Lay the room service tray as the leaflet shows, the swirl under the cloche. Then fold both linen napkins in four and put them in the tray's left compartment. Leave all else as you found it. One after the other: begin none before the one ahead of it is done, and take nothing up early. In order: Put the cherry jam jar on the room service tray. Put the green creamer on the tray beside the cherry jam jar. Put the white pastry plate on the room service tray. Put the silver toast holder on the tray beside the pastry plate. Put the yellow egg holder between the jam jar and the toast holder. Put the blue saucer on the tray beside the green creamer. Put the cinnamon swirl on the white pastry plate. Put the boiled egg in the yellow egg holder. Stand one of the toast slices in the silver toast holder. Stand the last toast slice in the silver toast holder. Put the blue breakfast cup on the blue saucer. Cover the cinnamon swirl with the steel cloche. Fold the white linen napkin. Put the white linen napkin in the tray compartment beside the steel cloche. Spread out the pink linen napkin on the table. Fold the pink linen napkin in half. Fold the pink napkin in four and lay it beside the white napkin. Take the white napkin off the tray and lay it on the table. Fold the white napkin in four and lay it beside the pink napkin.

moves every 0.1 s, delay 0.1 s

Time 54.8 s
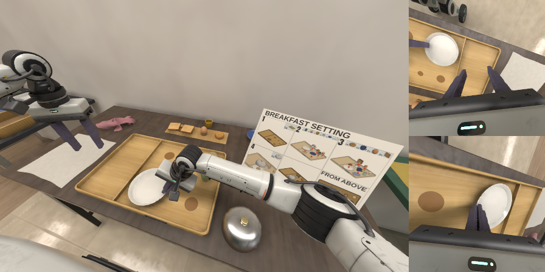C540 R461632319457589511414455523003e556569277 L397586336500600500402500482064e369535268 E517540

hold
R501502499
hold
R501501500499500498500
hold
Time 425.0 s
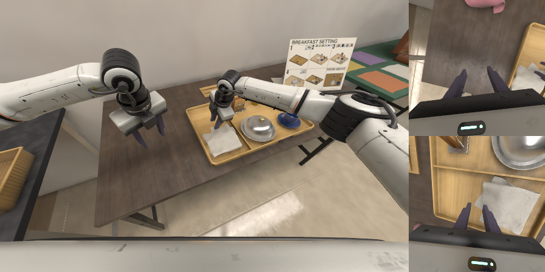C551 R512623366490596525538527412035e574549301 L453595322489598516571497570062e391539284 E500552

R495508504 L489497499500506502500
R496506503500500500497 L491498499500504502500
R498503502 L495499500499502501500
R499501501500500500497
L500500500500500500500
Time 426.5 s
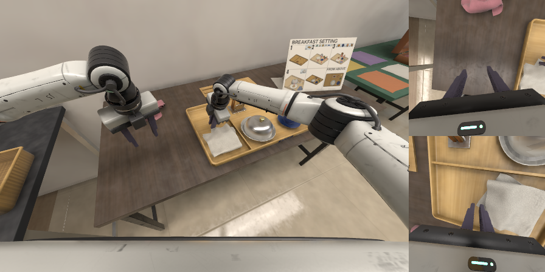C551 R510626368490596525538527412011e571550301 L448594322487598516577500564062e388538282 E500552

R500500500500500500497
hold
R500500500500500500497
hold
hold
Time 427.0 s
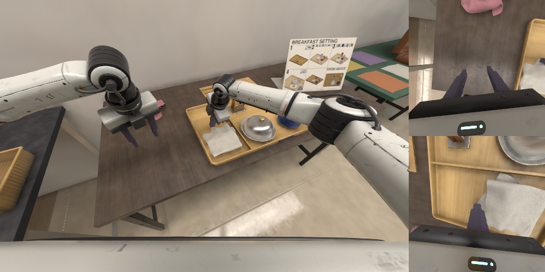C551 R510626368490596525538527411000e571550301 L448594322487598516577500564062e388538282 E500552

R501503500
R501507500
R502509501
R501508501
hold
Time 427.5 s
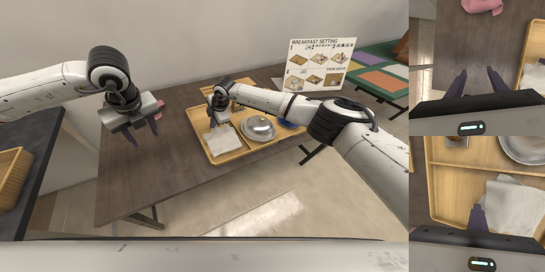C551 R510629368490596525538527411000e571552301 L448594322487598516577500564062e388538282 E500552

hold
R500500500
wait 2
R500501500
hold
R500501500
R500501500
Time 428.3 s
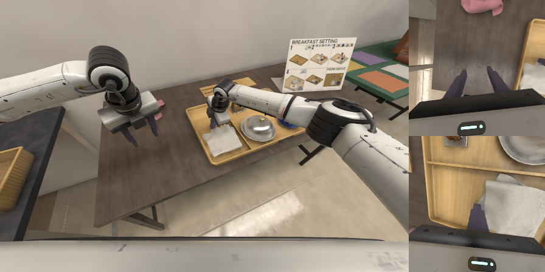C551 R510630368490596525538527411000e571552301 L448594322487598516577500564062e388538282 E500552

R500502500
hold
hold
R499501501
hold
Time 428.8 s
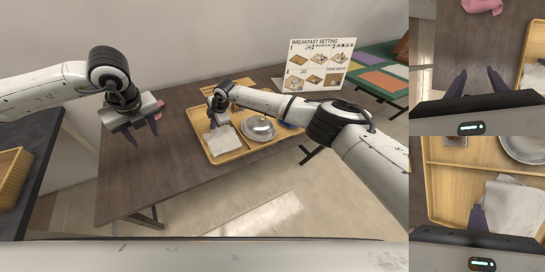C551 R510631369490596525538527411000e570552301 L448594322487598516577500564062e388538282 E500552

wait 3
R500502500
R499502499500499501500
R497502497500498501500
R495502495500497500500
R495502494500497499500
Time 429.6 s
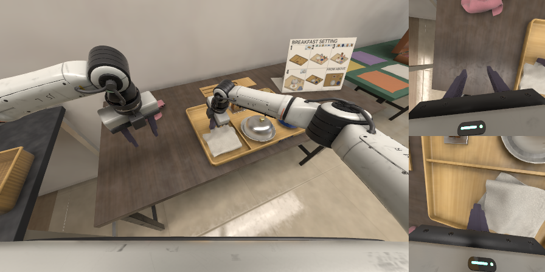C551 R509631368489596525540528413000e571553301 L448594322487598516577500564062e388538282 E500552

R494503494500497500500
R494503494500496500500
R495503494499496500500
R495503494499497500500
R495503494500497500500
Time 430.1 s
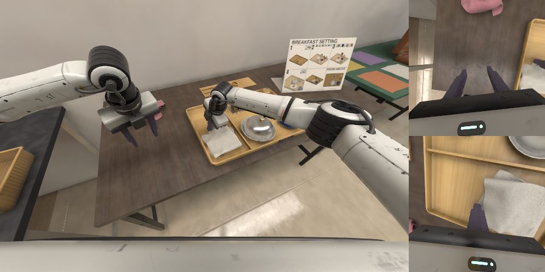C551 R506631365487596524545528415000e571553301 L448594322487598516577500564062e388539282 E500552

hold
hold
R500504499499500500500
hold
hold
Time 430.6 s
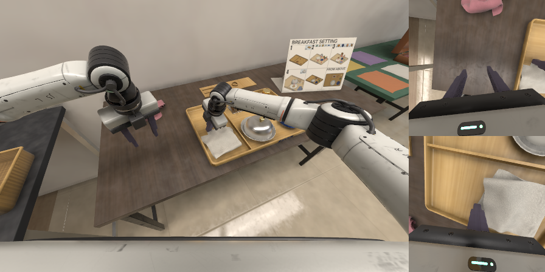C551 R505631364487596525547528416000e571553301 L448594322487598516577500564062e388539282 E500552

R499503498
R497503497499499500500
R495503495499498500500
R494503494500497500500
R493503494500497500500
R493503495499497500500
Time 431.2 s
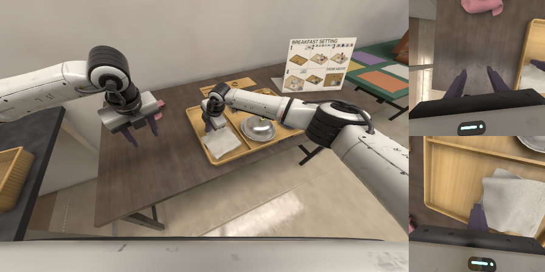C551 R503631362486596524549528418000e570553301 L448594322487598516577500564062e388539282 E500552

R493504495499497500500
R493503494500497500500
R494503494
R497503497499499500500
hold
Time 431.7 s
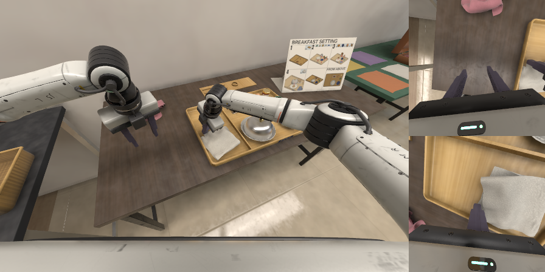C551 R500631360485596524553528420000e569553301 L448594322487598516577500564062e388538282 E500552

hold
R501498500
R502495499500501500500
R504491500
R505489499500501500500
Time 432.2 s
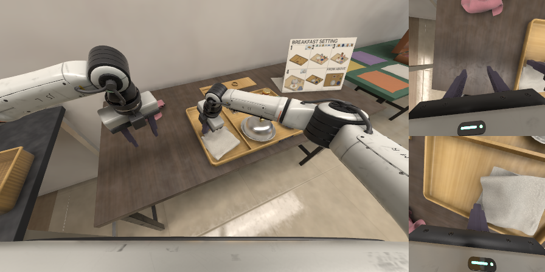C551 R501629360485596523553528420000e571552301 L448594322487598516577500563062e388538282 E500552

R509490499499502500500
R513494498
R515497497500501500500
R515499497
R513502498
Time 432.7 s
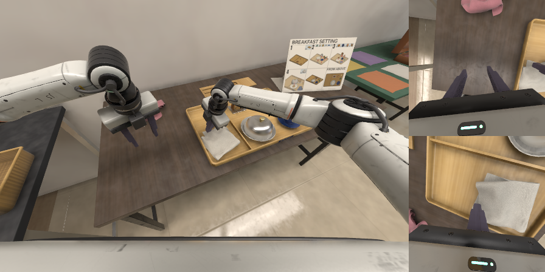C551 R506626359485596523551527418000e577551300 L448594322487598516577500564062e388538282 E500552

R511505498500501500500
R508508499
R504509499
R502508500
R502506500
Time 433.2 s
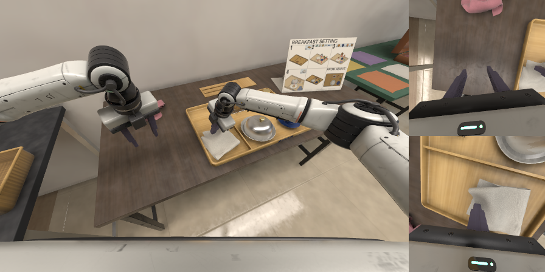C551 R511629358486596523550527418000e580552299 L448594322487598516577500564062e388538282 E500552

hold
R501501500
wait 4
R500501500
R500502500
hold
hold
hold
R500502500
hold
hold
R502502501500501500500
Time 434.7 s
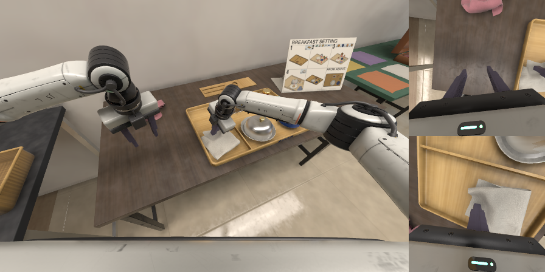C551 R511630358486596524550528418000e580553299 L448594322487598516577500564062e388538282 E500552

R505502502500503500500
R507502503500504500500
R508502503499504500500
R509503503499505499500
R509503503500505499500
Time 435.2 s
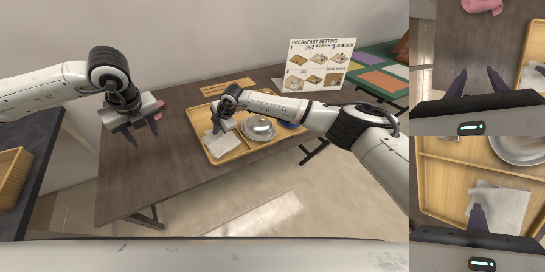C551 R514630360487596524544527414000e581553299 L448594322487598516577500564062e388539282 E500552

R509502502500505500500
R509503502500505500500
R507503502
R504503501500502499500
hold
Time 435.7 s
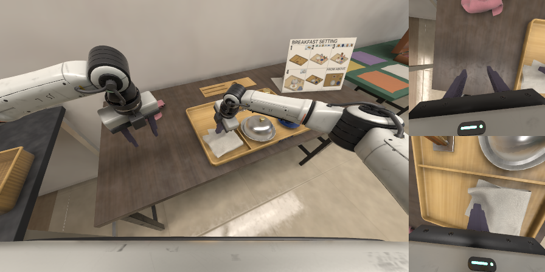C551 R517630361489596525538528412000e583553298 L448594322487598516577500564062e388539282 E500552

hold
R501492499
R502482498
R502473497500497500500
R503470494499494498500
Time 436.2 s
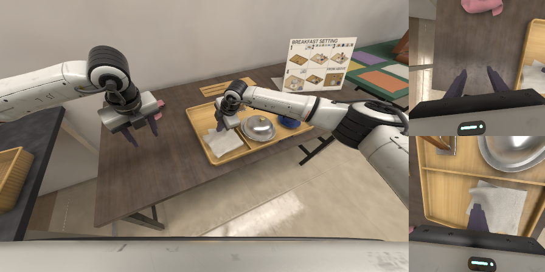C551 R518623360489596525539527412000e585549298 L448594322487598516577500564062e388538282 E500552

R504474494499490497500
R504480494499488496500
R504484494500487495500
R503485494500486495500
R504486494499487496500
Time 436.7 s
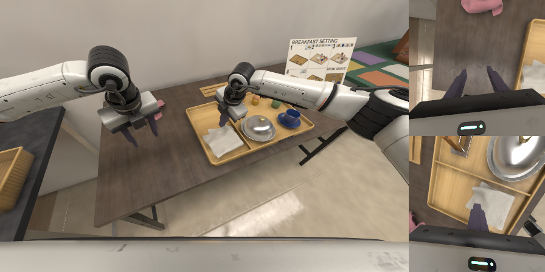C551 R520612356491597523560523423000e588543299 L448594322487598516577500564062e388538282 E500552

R505486494499487496500
R504486494500487496500
R504486494499487495500
R504485495499486495500
R504486494499486496500
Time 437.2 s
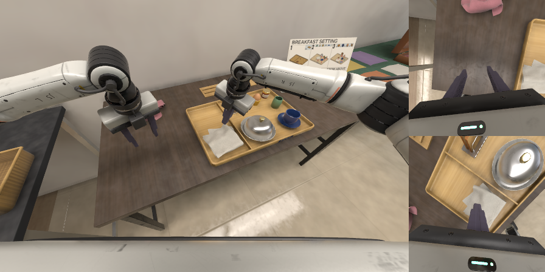C551 R523604353494598519579516441000e589538299 L448594322487598516577500564062e388538282 E500552

R504486494500487496500
R505486494500487495500
R505486494499487495500
R504486494499487496500
R504487495500488496500
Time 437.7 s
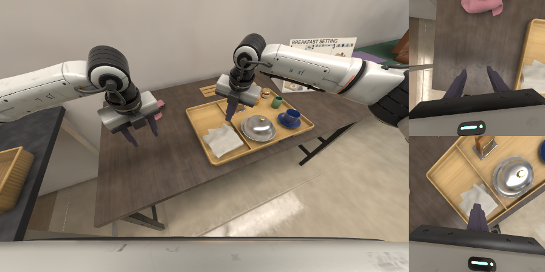C551 R525596350498598518592509463000e590533298 L448594322487598516577500564062e388538282 E500552

R504488496500490496500
R503490496499491497500
R502492496499492497500
R502493497500494498500
R502495498500495498500
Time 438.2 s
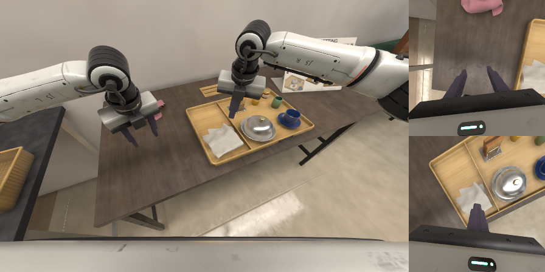C551 R527591348500598517598503479000e591530298 L448594322487598516577500564062e388538282 E500552

R501497499
hold
hold
hold
B501500500
B509500500
